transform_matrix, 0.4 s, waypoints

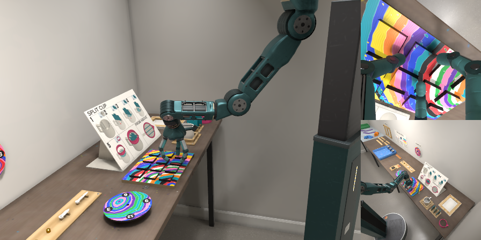R 427 308 50, 2 2 -100, -55 84 0, 58, tips 0 -37 152, 32 19 152, -33 19 152. Base. Camera -434 1024 602, 71 -62 -33, -67 -74 -6
matrix: -0.838 -0.546 0.020 0.427 -0.546 0.838 0.018 0.308 -0.027 0.004 -1.000 0.050; gripper: 0.058; thumb: 0.000 -0.037 0.152; index: 0.032 0.019 0.152; middle: -0.033 0.019 0.152
base: 0.000 0.000 0.000

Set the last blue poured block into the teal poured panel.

matrix: -0.740 -0.657 0.146 0.406 -0.643 0.754 0.134 0.304 -0.198 0.005 -0.980 0.110; gripper: 0.090; thumb: 0.000 -0.053 0.152; index: 0.046 0.027 0.152; middle: -0.046 0.027 0.152
